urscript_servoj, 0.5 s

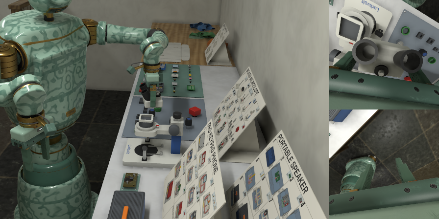R joints 90 80 -71 102 134 -124 66, 437 -464 238, 0 0 -100, 0 -100 0, 53. L joints 95 31 -81 103 129 -121 -30, 478 118 209, 0 1 -100, -59 81 1, 100. Torso joints 285. Base. Camera 1117 -1066 826, -39 81 -44, 89 45 3
servoj([1.5785, 1.3948, -1.2406, 1.7868, 2.3369, -2.1692, 1.1473]) # right
rq_move(132) # right
servoj([1.6565, 0.5435, -1.4100, 1.8041, 2.2569, -2.1198, -0.5320]) # left
rq_move(24) # left
set_torso([0.285])
set_base([0.000, 0.000, 0.0000])

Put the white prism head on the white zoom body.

servoj([1.5783, 1.3955, -1.2404, 1.7878, 2.3373, -2.1680, 1.1471]) # right
rq_move(131) # right
servoj([1.6405, 0.2549, -1.3933, 1.5434, 2.2042, -2.1334, -0.7061]) # left
rq_move(48) # left
